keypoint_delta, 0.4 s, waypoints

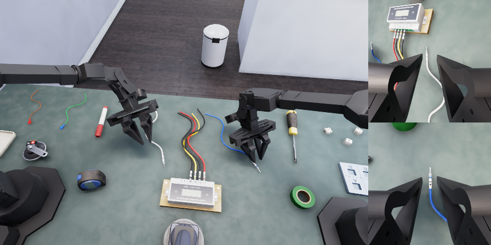R 234 593 301, 23 82 -52, -89 -4 -46, 24. L -112 531 329, 37 78 -50, -92 38 -9, 24. Camera 627, 1 80 60, 100 -1 0

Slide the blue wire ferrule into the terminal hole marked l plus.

R500505500 L500500500
